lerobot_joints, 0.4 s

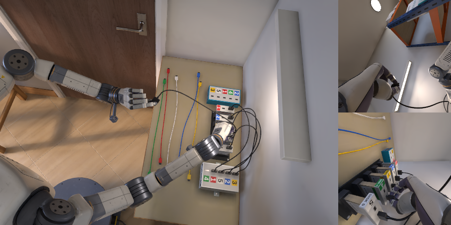R joints 36 20 25 76 15 -63 -73, 671 -567 935, 32 -62 -72, 90 44 2, 3, tips 14 39 123, 24 57 125, 6 57 125, -10 43 56, -22 42 51. L joints 91 2 -116 76 84 56 -31, 553 -253 1148, 51 -86 4, 54 29 -79, 0, tips 15 -40 124, 16 -59 125, 7 -45 63, -10 -43 56, -22 -42 51. Torso joints 703. Base. Camera 207 -480 2000, 37 17 -91, 50 -86 4
{"right_j1.pos": 35.5, "right_j2.pos": 20.4, "right_j3.pos": 24.6, "right_j4.pos": 76.4, "right_j5.pos": 15.0, "right_j6.pos": -62.5, "right_j7.pos": -72.7, "right_grip.pos": 3, "right_thumb_x.pos": 14.3, "right_thumb_y.pos": 38.9, "right_thumb_z.pos": 123.4, "right_index_x.pos": 23.8, "right_index_y.pos": 57.2, "right_index_z.pos": 125.0, "right_middle_x.pos": 6.0, "right_middle_y.pos": 57.0, "right_middle_z.pos": 124.6, "right_ring_x.pos": -10.0, "right_ring_y.pos": 43.2, "right_ring_z.pos": 55.7, "right_little_x.pos": -21.7, "right_little_y.pos": 42.0, "right_little_z.pos": 51.2, "left_j1.pos": 90.8, "left_j2.pos": 2.2, "left_j3.pos": -115.9, "left_j4.pos": 75.6, "left_j5.pos": 84.1, "left_j6.pos": 56.4, "left_j7.pos": -30.9, "left_grip.pos": 0, "left_thumb_x.pos": 15.0, "left_thumb_y.pos": -39.8, "left_thumb_z.pos": 124.2, "left_index_x.pos": 15.7, "left_index_y.pos": -59.3, "left_index_z.pos": 124.7, "left_middle_x.pos": 6.9, "left_middle_y.pos": -44.8, "left_middle_z.pos": 62.9, "left_ring_x.pos": -10.2, "left_ring_y.pos": -43.2, "left_ring_z.pos": 56.0, "left_little_x.pos": -21.8, "left_little_y.pos": -41.8, "left_little_z.pos": 50.9, "t1.pos": 703.2, "forward.pos": 0.0, "left.pos": 0.0, "turn_left.pos": 0.0}

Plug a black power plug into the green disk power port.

{"right_j1.pos": 35.2, "right_j2.pos": 20.5, "right_j3.pos": 24.7, "right_j4.pos": 75.2, "right_j5.pos": 15.3, "right_j6.pos": -61.8, "right_j7.pos": -73.1, "right_grip.pos": 0, "right_thumb_x.pos": 20.2, "right_thumb_y.pos": 75.1, "right_thumb_z.pos": 102.3, "right_index_x.pos": 19.9, "right_index_y.pos": 38.2, "right_index_z.pos": 115.9, "right_middle_x.pos": 5.0, "right_middle_y.pos": 38.0, "right_middle_z.pos": 114.6, "right_ring_x.pos": -10.1, "right_ring_y.pos": 43.5, "right_ring_z.pos": 55.5, "right_little_x.pos": -21.1, "right_little_y.pos": 41.1, "right_little_z.pos": 52.1, "left_j1.pos": 90.8, "left_j2.pos": 2.0, "left_j3.pos": -116.0, "left_j4.pos": 75.1, "left_j5.pos": 84.0, "left_j6.pos": 56.4, "left_j7.pos": -30.6, "left_grip.pos": 0, "left_thumb_x.pos": 15.5, "left_thumb_y.pos": -47.9, "left_thumb_z.pos": 121.6, "left_index_x.pos": 17.0, "left_index_y.pos": -51.4, "left_index_z.pos": 122.0, "left_middle_x.pos": 6.9, "left_middle_y.pos": -44.8, "left_middle_z.pos": 63.0, "left_ring_x.pos": -10.7, "left_ring_y.pos": -42.6, "left_ring_z.pos": 55.6, "left_little_x.pos": -20.9, "left_little_y.pos": -40.9, "left_little_z.pos": 51.5, "t1.pos": 702.9, "forward.pos": 0.0, "left.pos": -0.1, "turn_left.pos": 0.0}
